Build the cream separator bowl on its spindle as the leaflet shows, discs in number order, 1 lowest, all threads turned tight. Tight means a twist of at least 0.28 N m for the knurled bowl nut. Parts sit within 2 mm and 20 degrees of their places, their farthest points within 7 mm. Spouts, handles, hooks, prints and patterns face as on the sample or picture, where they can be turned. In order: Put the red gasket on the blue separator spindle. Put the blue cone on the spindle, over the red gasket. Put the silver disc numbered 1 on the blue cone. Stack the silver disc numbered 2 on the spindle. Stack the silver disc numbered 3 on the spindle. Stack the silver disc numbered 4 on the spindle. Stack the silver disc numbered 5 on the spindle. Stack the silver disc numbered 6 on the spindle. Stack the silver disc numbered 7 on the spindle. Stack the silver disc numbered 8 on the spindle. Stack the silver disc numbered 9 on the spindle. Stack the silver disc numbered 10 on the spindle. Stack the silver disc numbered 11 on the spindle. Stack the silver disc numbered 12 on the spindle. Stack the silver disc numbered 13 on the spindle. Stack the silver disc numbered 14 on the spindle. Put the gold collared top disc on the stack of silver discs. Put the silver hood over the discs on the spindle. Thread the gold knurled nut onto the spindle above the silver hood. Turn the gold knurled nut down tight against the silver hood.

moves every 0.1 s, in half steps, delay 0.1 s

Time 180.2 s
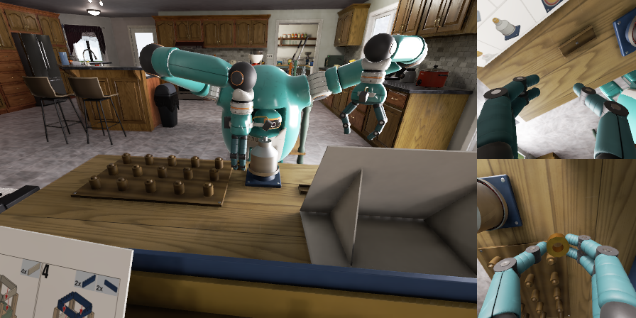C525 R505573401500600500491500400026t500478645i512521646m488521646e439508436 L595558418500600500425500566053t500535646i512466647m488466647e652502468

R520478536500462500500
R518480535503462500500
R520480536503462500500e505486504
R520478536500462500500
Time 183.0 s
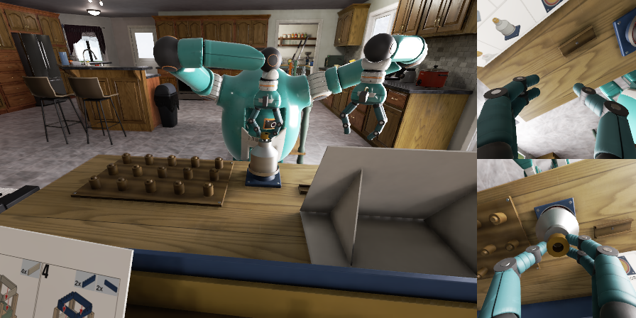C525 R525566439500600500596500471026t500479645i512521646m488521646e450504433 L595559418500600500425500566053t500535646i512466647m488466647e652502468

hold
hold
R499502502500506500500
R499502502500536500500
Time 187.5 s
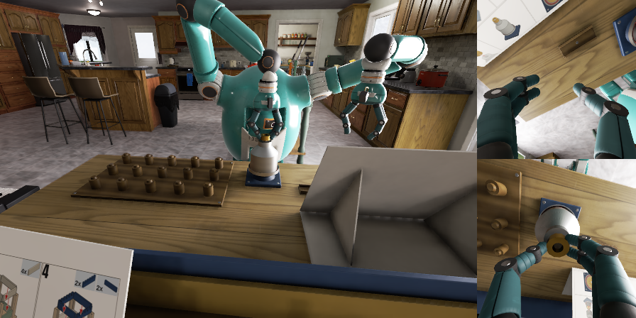C525 R525567440501600500599499515025t500479645i512521646m488521646e464469458 L595559418500600500425500566053t500535646i512466647m488466647e652502468

hold
R500500500500500500500
hold
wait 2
R498502499499494502500t500514495i500489496m500487496
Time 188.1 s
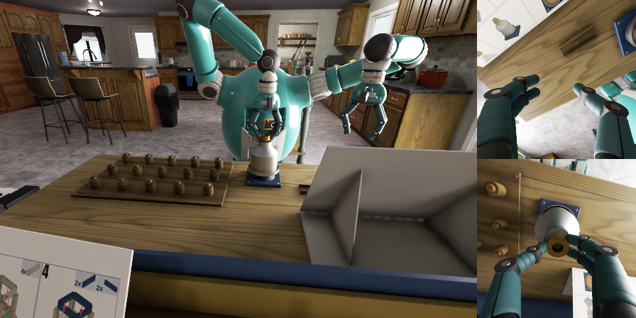C525 R525567440501600500599499515025t500479645i512521646m488521646e464469458 L595558418500600500425500566053t500535646i512466647m488466647e652502468

R497504498499490502500t500504499i500497499m500496499e494510488
Rt500499500i500501500m500501500
R498504499502490501500t500498500i500502500m500502500
R498504499502454501500t500497500i500503500m500503500e474538462
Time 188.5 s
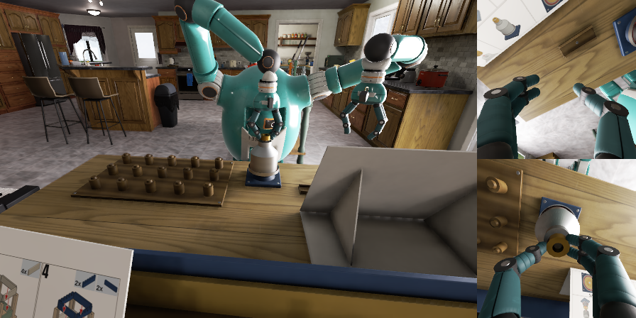C525 R525567439501600500598500520029t500477645i512523646m488523646e463470456 L595558418500600500425500566053t500535646i512466647m488466647e652502468

R501504498502412501500t500496500i500503500m500503500e456564440
R500502497500394500500e462564445
R501500498499392502500
R503498500499392502500
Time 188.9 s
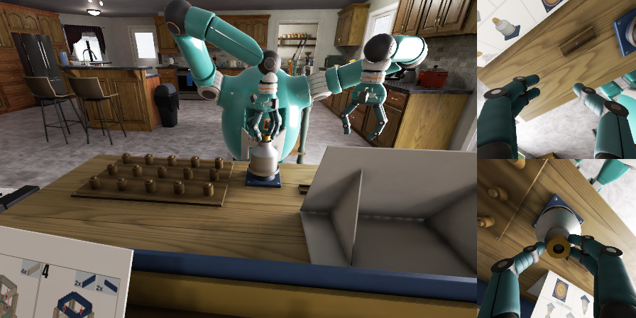C525 R525568439501600500566500575036t500473645i512526646m488526647e455482446 L595558418500600500425500566053t500535646i512466647m488466647e652502468

R504500501502392501500
R503500500502392501500
R500500500502390501500t500499500e491528483
R502500501500390500500
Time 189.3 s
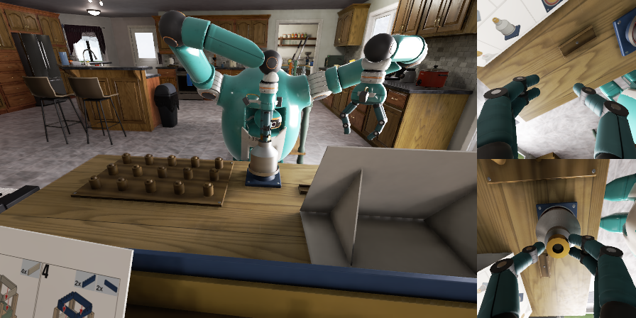C525 R526567439500600500491500600036t500473645i512526646m488526646e453489441 L595559418500600500425500566053t500535646i512466647m488466647e652502468

R503500502500392500500i500501500
R502500501502392501500e497526485
R500500503502392501500
R500500503502390501500
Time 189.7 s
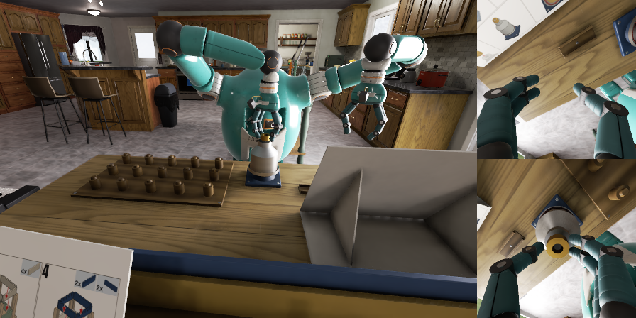C525 R526567439500600500421500561038t500472645i512527646m488526646e452495437 L595559418500600500425500566053t500535646i512466647m488466647e652502468

R500500503500390500500e498528486
R502500501500392500500
R502500501502392501500e499522489
R499500502502390501500
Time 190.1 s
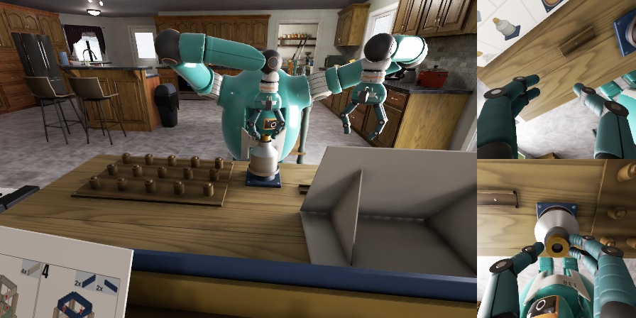C525 R526567440500600500401500483038t500472645i512527646m488526646e452501434 L595558418500600500425500566053t500535646i512466647m488466647e652502468

R499500502500392500500
R499500502500392500500e497524490
R499500502502390501500
R499500502502390501500
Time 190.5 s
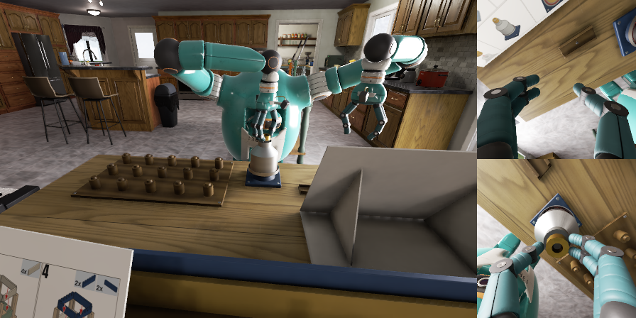C525 R526567440501600500445500416038t500472645i512527646m488526646e451507432 L595559418500600500425500566053t500535646i512466647m488466647e652502468

R498500499502392501500e499520492
R498500499500390500500e500508497
R500498500500390500500
R499498502502392501500e499516494
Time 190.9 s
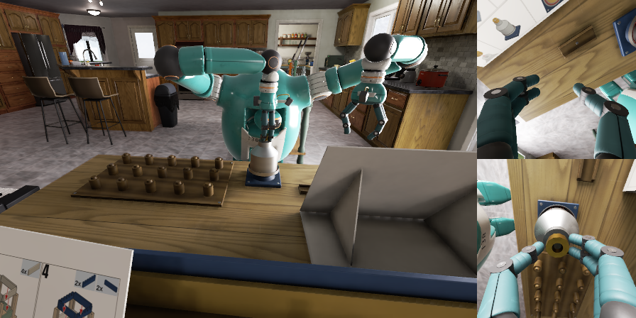C525 R525567440501600500524500403038t500472645i512527646m488526646e451511431 L595558418500600500425500566053t500535646i512466647m488466647e652502468

R498500499502392501500t500504500i500496500m500496500
R498500499500390500500t500505500m500495500
R498502499500398500500t500505500i500496500
R500500500500436500500t500505500i500496500m500495500
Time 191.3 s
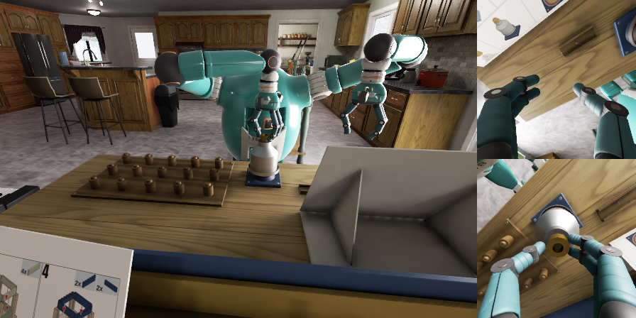C525 R525567440501600500587499451031t500476645i512524646m488523647e451516429 L595559418500600500425500566053t500535646i512466647m488466647e652502468

Rt500505500i500499500m500501500
R500500500499496502500t500505498i500496499m500496499
Rt500511495i500491497m500492497
Rt500515494i500487496m500487496
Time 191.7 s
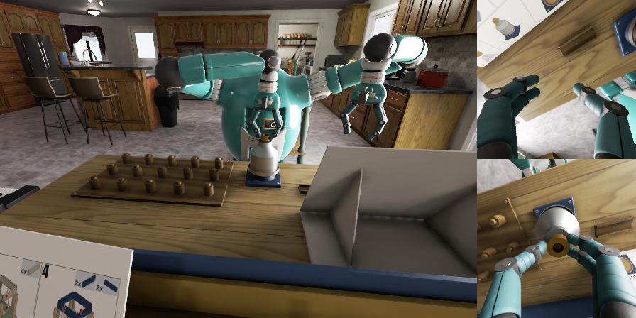C525 R525567439500600499595500469028t500478645i512523647m488522647e451517429 L595558418500600500425500566053t500535646i512466647m488466647e652502468

R502500501500508500500
R502498501500546500500t500515495e499482504
R502498501500586500500
R500498503498606499500
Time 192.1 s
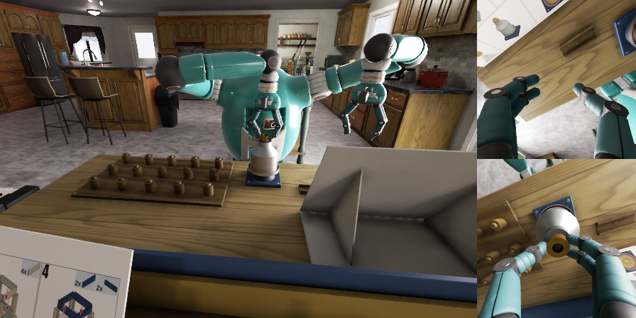C525 R525567439500600499585500447026t500479645i512522646m488521646e451514429 L595559418500600500425500566053t500535646i512466647m488466647e652502468

R502498501498610499500e495472509
R502498501500608497500
R502498501498610499500
R502498501500610500500e500472510 Le500502500
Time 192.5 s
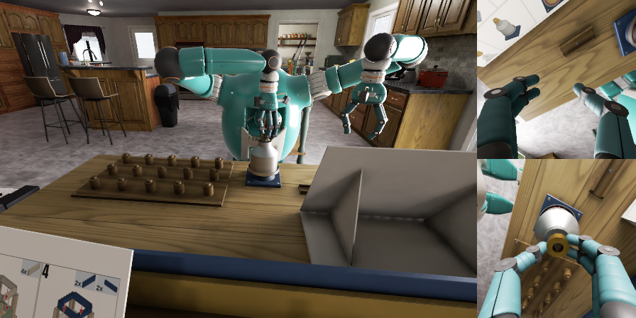C525 R525567440500600500519499402026t500479645i512522646m488521646e451509431 L595558418500600500425500566053t500535646i512466647m488466647e652502468

R501498498500608500500
R501498498498610499500
R501498498498610499500e500470513
R501498498498608499500
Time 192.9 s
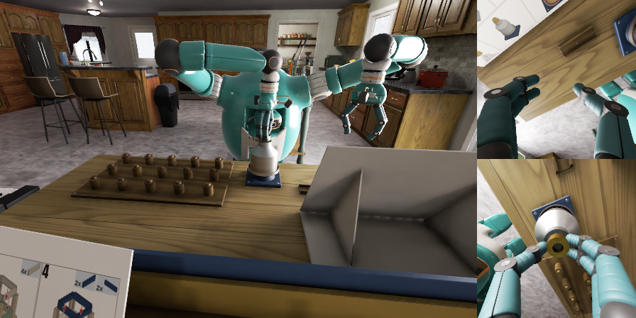C525 R526567440500600500441500419026t500479645i512522646m488521646e451503433 L595558418500600500425500566053t500535646i512466647m488466647e652502468

R500498497498608499500
R500498497498610499500e502472514
R498498499498610499500
R498498499500610500500
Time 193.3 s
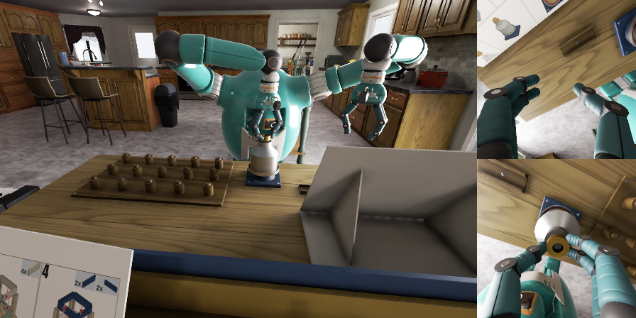C525 R526567440501600500401500488026t500479645i512522646m488521646e452497436 L595559418500600500425500566053t500535646i512466647m488466647e652502468

R497498498500610500500e506472515
R497498498500608500500
R497498498498608499500e508468519 L500500500
R497498498500610500500
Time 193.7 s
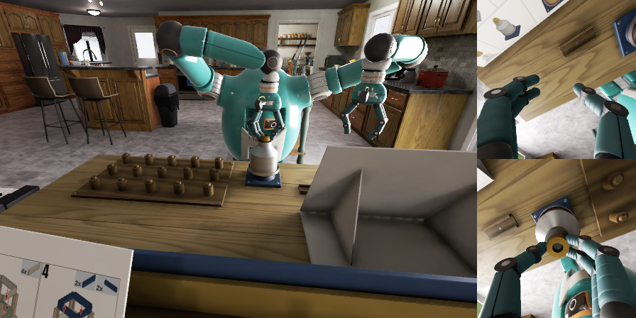C525 R526567439501600500424500565026t500479645i512522646m488521646e453491440 L595558418500600500425500566053t500535646i512466647m488466647e652502468

R497498498500610500500
R496498499500608500500e508468522
R496496499497608500500
R496496499499610502500
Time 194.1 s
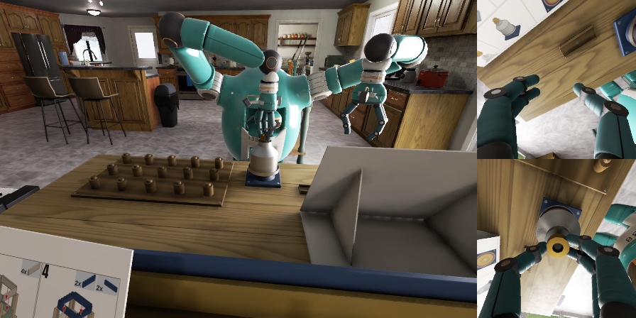C525 R526567439501600500496500600026t500479645i512522646m488521646e455485444 L595559418500600500425500566053t500535646i512466647m488466647e652502468

R496498499500608500500
R497498500498610499500e505482514
R497496500498610499500t500511496i500491497m500491497
R497496500500610500500t500504499i500497499m500497499
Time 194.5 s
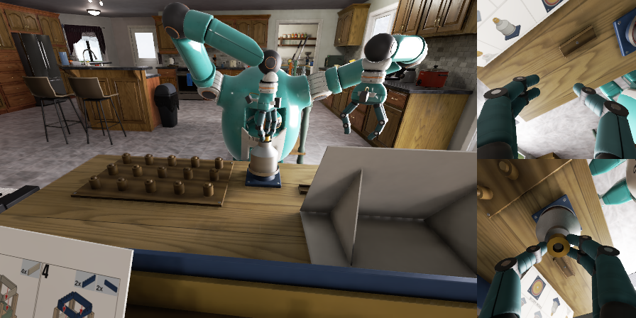C525 R525567439500600499570500571026t500479645i512522646m488521646e456480447 L595558418500600500425500566053t500535646i512466647m488466647e652502468

R497496500500602500500t500499500i500501500m500501500
R499496502500564500500t500497500i500501500m500501500
R500498500500514500500t500496500i500502500m500502500
R500500500500458500500t500496500i500503500m500503500
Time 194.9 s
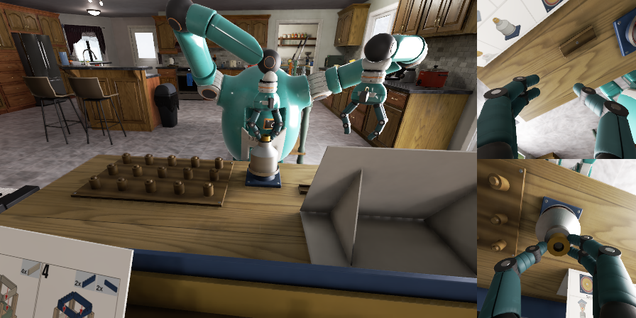C525 R525567439500600500598500521031t500476646i512525647m488524647e458476450 L595558418500600500425500566053t500535646i512466647m488466647e652502468

R500500500500414500500
R501500498502394501500t500498500
R501502498502390501500i500500499
R503502500500390500500t500499500i500499500e489530479
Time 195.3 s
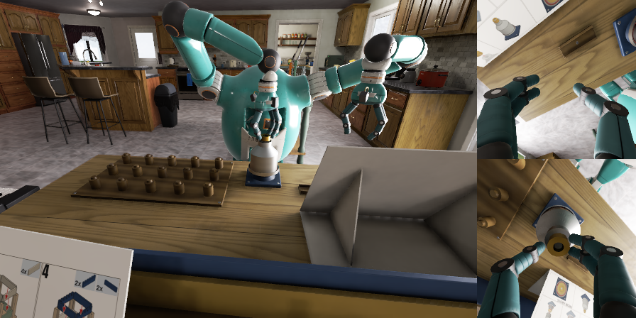C525 R525567439500600500567500575037t500473646i512527647m488526647e455483445 L595558418500600500425500566053t500535646i512466647m488466647e652502468

R502500501500392500500
R502500501500392503500
R503500500502390501500
R503500500502390501500i500501500e495524483
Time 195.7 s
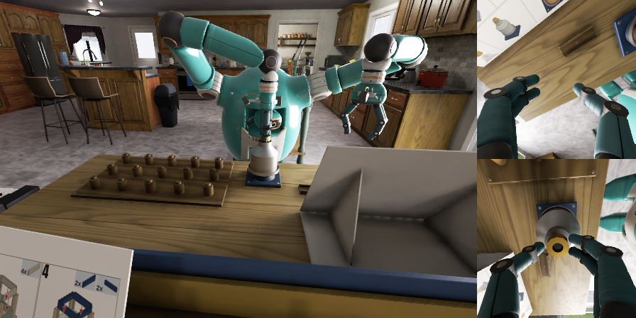C525 R526567439500600500490500600037t500472646i512526647m488526647e453490440 L595558418500600500425500566053t500535646i512466647m488466647e652502468

R502500501500392500500
R500500503500392500500
R500500503502392501500
R502500501502392501500e498526486
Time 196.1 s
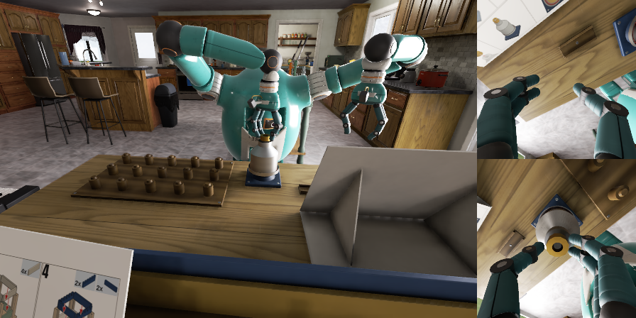C525 R526567439500600500421500561037t500472646i512527647m488526647e452496437 L595558418500600500425500566053t500535646i512466647m488466647e652502468

R502500501500390500500
R500500503500390500500
R499500502500392500500e497522490
R499500502502392501500
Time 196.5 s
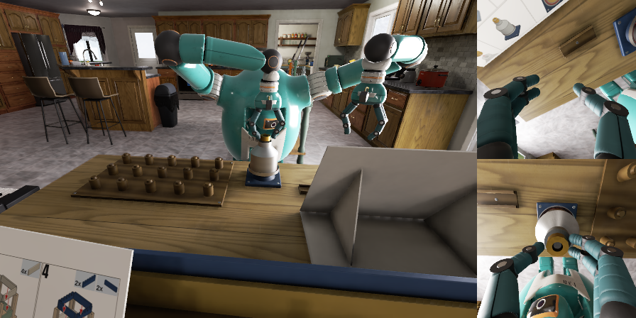C525 R526567440500600500401500483037t500472646i512527647m488526647e451502434 L595558418500600500425500566053t500535646i512466647m488466647e652502468

R499500502502390501500
R499500502502390501500
R499500502500392500500e499522492
R499500502500392500500
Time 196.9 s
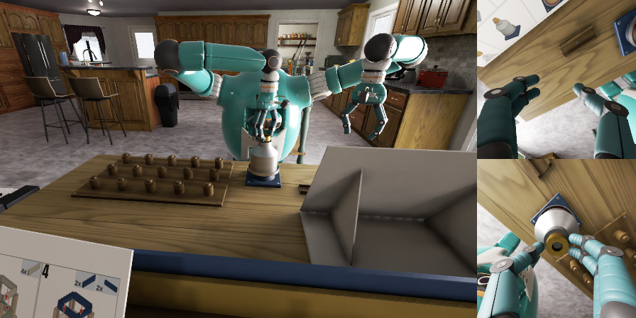C525 R525567440500600500445500416037t500472646i512527647m488526647e451507432 L595558418500600500425500566053t500535646i512466647m488466647e652502468

R500500500502390501500
R500500500502392501500e502524491
R498500499500392500500
R498500499500390500500
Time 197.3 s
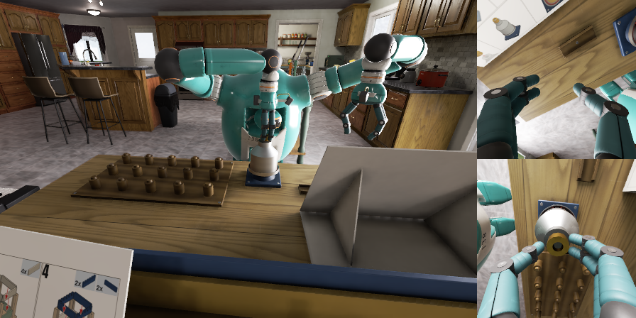C525 R525566440500600500524500403037t500472646i512527647m488526647e451513430 L595558418500600500425500566053t500535646i512466647m488466647e652502468

R498500499502390501500t500505500i500496500m500495500e505520494
R500500500502392501500i500495500
R500500500502398501500t500505500i500495500m500495500
R498500499500436500500i500495500m500494500
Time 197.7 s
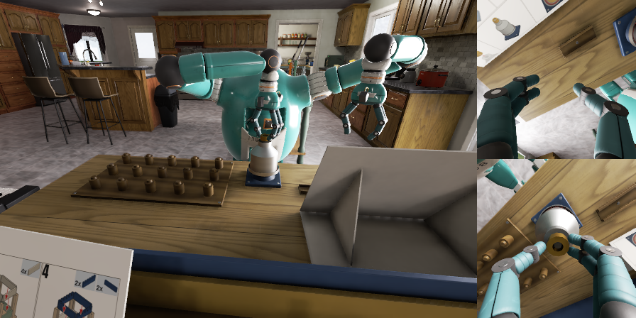C525 R525566440500600500587500451030t500476646i512524647m488523647e452518428 L595559418500600500425500566053t500535646i512466647m488466647e652502468

R500500500500478500500i500499500m500499500
Rt500507497i500495498m500495498
Rt500513495i500490496m500491496
R500500500500508500500t500517494i500487496m500487496
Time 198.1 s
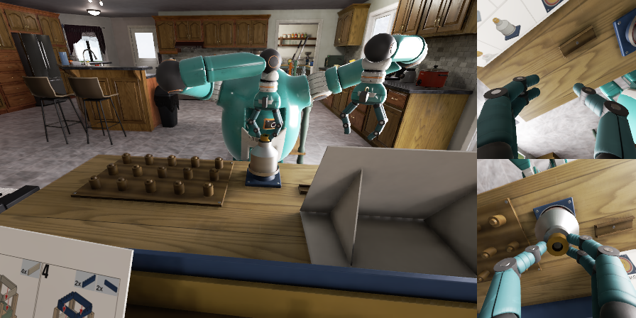C525 R525566439500600500595500468027t500478645i512523647m488521647e452519428 L595558418500600500425500566053t500535646i512466647m488466647e652502468

R500498503500544500500t500515494m500488496
R500498503498586499500m500488496e497474508
R500498503498606499500i500487496
R502498501498610499500
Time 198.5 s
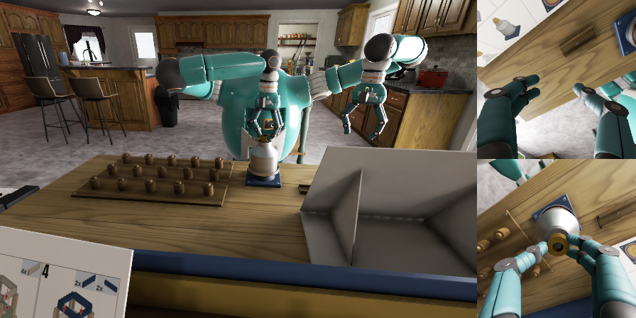C525 R525567440500600500572499431026t500479645i512523646m488521646e451515429 L595559418500600500425500566053t500535646i512466647m488466647e652502468

R502498501500608500500e497474508
R502498501500608500500
R502498501498610499500
R502498501498610499500e501474508
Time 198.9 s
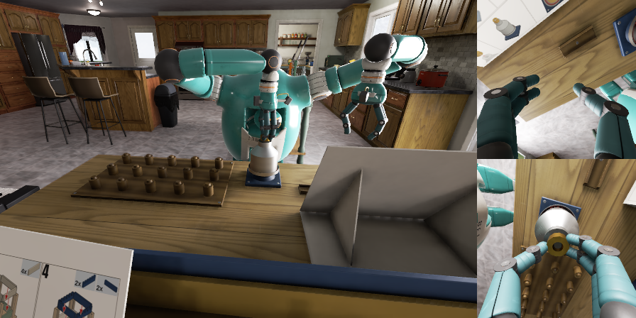C525 R525567440500600500499500400026t500479645i512523646m488521646e451510431 L595558418500600500425500566053t500535646i512466647m488466647e652502468

R501498498498610499500
R501498498498610499500e500468513
R501498498498610499500
R501498498500608500500
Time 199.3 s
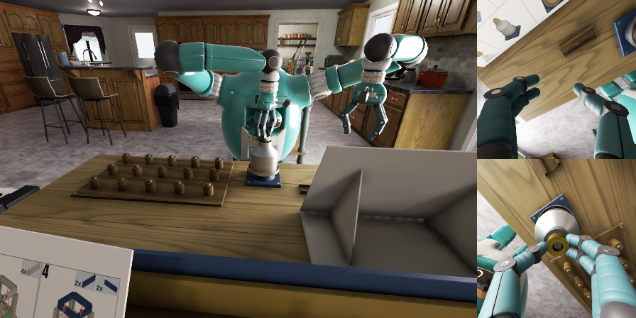C525 R526567440500600500426500433026t500479645i512522646m488521646e451504433 L595559418500600500425500566053t500535646i512466647m488466647e652502468

R500498497500608500500e501474511
R498498499498610499500
R498498499498610499500e499466517
R500498497498610499500
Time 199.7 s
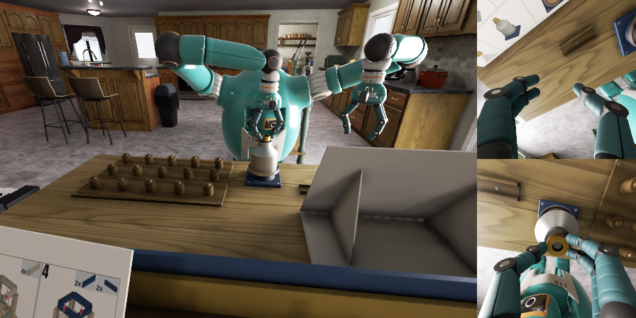C525 R526567440500600500400500509026t500479645i512522646m488520646e452498436 L595558418500600500425500566053t500535646i512466647m488466647e652502468

R498498499498610499500
R498496499500608500500
R497496498500608500500e505470517
R497498498498610499500
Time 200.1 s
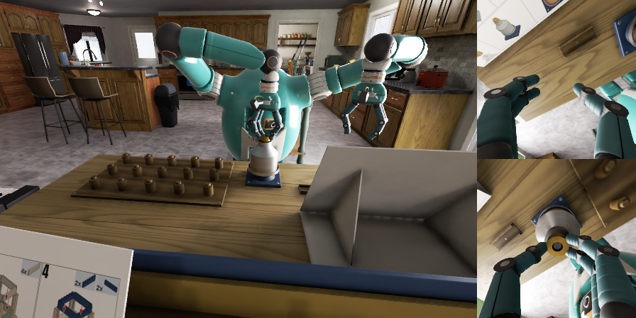C525 R526567439500600500438500579026t500479645i512522646m488520646e452492439 L595559418500600500425500566053t500535646i512466647m488466647e652502468

R497496498498610499500
R497496498500610500500e507468521
R497496498500610500500
R496496499498610499500
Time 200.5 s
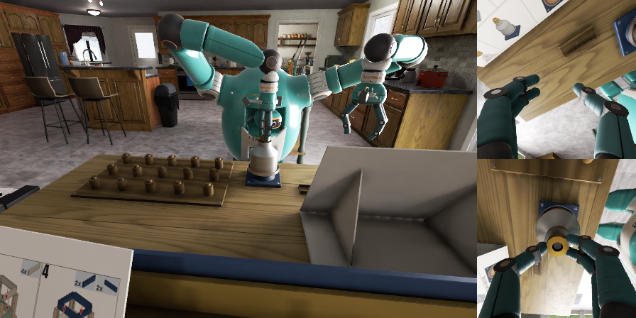C525 R526567439500600500516500599026t500479645i512522646m488521646e454486443 L595559418500600500425500566053t500535646i512466647m488466647e652502468

R496496499498610499500e510466526
R496496499500608500500t500511496i500491497m500491497
R497496500500610500500t500504499i500497499m500497499
R497496500500602500500t500499500i500501500m500501500
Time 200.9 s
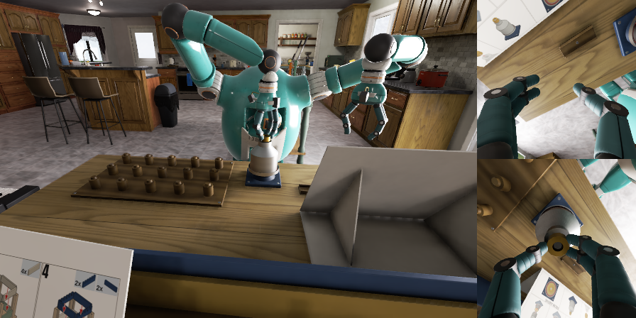C525 R525567439501600500583499555026t500479645i512523646m488521646e456479448 L595558418500600500425500566053t500535646i512466647m488466647e652502468

R497496500500564500500t500497500i500501500m500502500
R498496499499516502500t500496500i500502500m500502500
R500500500499458502500i500502500m500502500
R501502498500412500500i500502500
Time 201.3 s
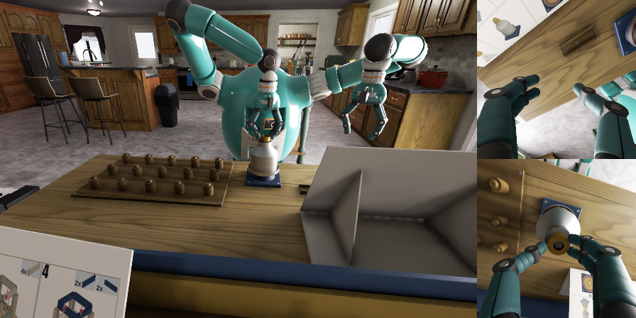C525 R525567439500600500597500526033t500475645i512526647m488524647e457478449 L595558418500600500425500566053t500535646i512466647m488466647e652502468

R501502498502394501500t500499500e486530476
R500500500502392501500i500500499
R502500501502390501500
R503502500500390500500t500499500m500501500e490528480
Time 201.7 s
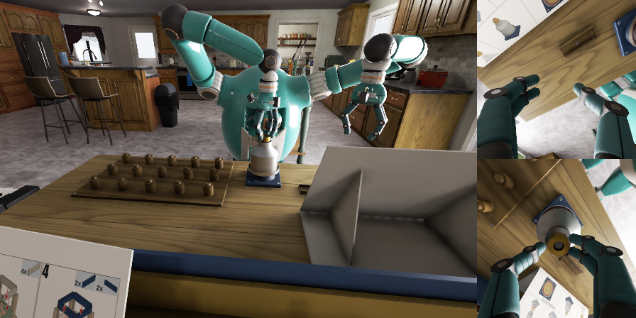C525 R525567439500600500550500587035t500474645i512527646m488525647e454485444 L595559418500600500425500566053t500535646i512466647m488466647e652502468

R503502500500392500500i500500501
R502500501502392501500
R502500501502392501500t500499500
R502500501500390500500e495524486
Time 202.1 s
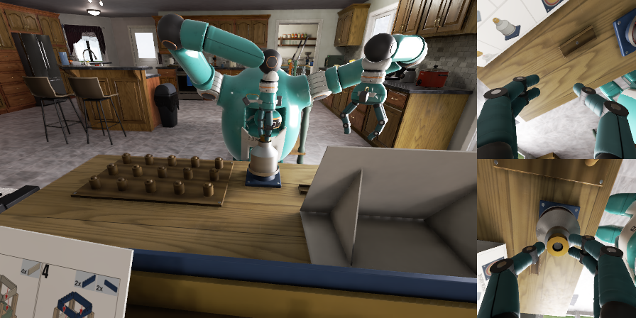C525 R526567439500600500471500596036t500473645i512527647m488526647e452492439 L595558418500600500425500566053t500535646i512466647m488466647e652502468

R502502501500390500500
R500502503502392501500
R502500501502392501500
R502500501500392500500e499522489
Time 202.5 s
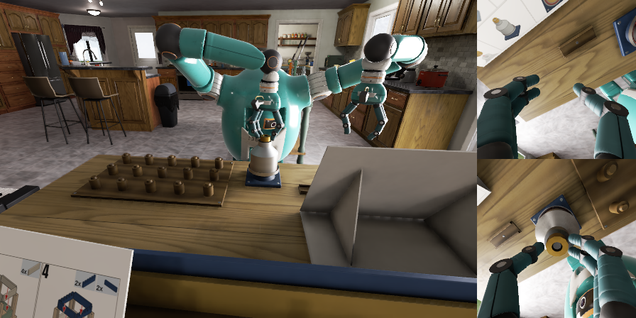C525 R526567439500600500410500543037t500473645i512527647m488526647e452498436 L595558418500600500425500566053t500535646i512466647m488466647e652502468

R500500503500390500500
R500500503500390500500
R499502502502390501500
R499502502502390501500e499526489
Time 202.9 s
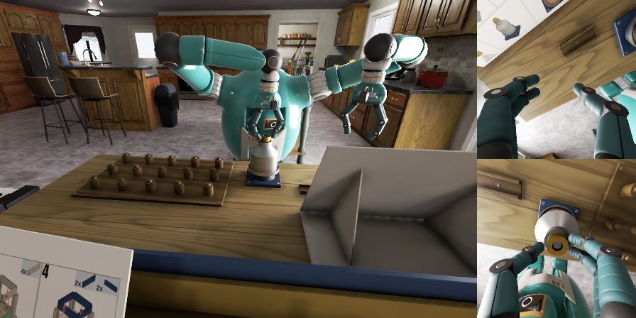C525 R526567440500600500407500464037t500473645i512527647m488526647e451504433 L595558418500600500425500566053t500535646i512466647m488466647e652502468

R499500502500392500500
R499500502500392500500
R499500502502390501500e502522491
R498500499502392501500
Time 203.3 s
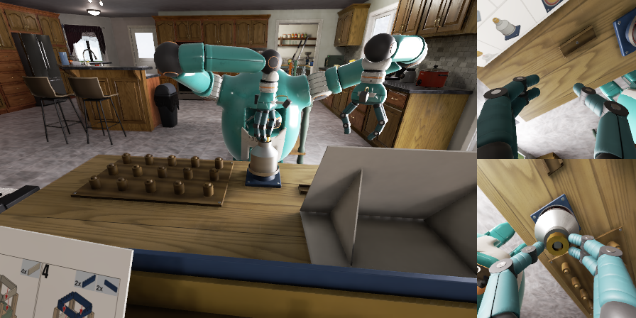C525 R525567440500600500464500407037t500473645i512527647m488526647e451509431 L595558418500600500425500566053t500535646i512466647m488466647e652502468

R498500499500392500500
R498500499500390500500e498522493
R500502500502390501500
R500502500500390503500t500503501i500495500m500495500
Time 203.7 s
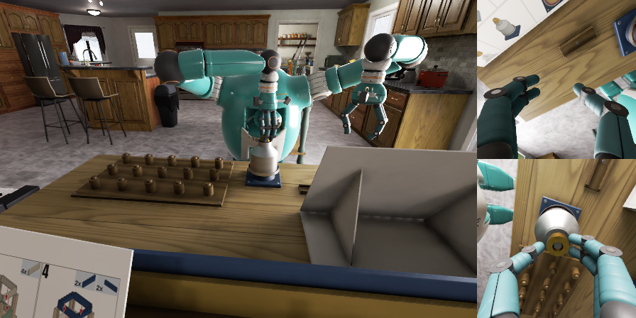C525 R525567440501600500543499410037t500473645i512527647m488526647e451514429 L595558418500600500425500566053t500535646i512466647m488466647e652502468

R500500500500392500500t500504501i500494500m500494500
R498500499502398501500t500505500i500494499e501516496
R498500499502436501500t500506500i500494500m500498500
Rt500506500i500498500m500500499
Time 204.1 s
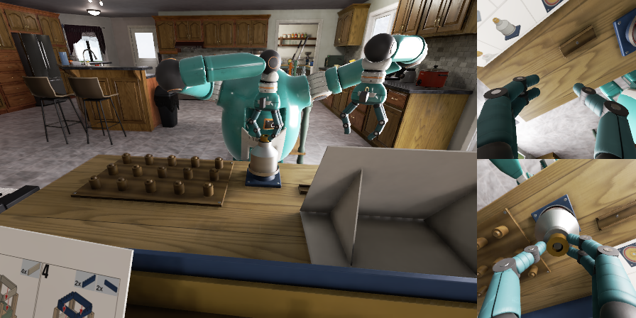C525 R525567439500600500593500464029t500477646i512523647m488522647e452518428 L595558418500600500425500566053t500535646i512466647m488466647e652502468

Rt500503499i500496499m500496499
Rt500509496i500491496m500491497
R502502501500508500500t500516493i500484494m500485495
R500500503498546499500t500525488i500477491m500479492
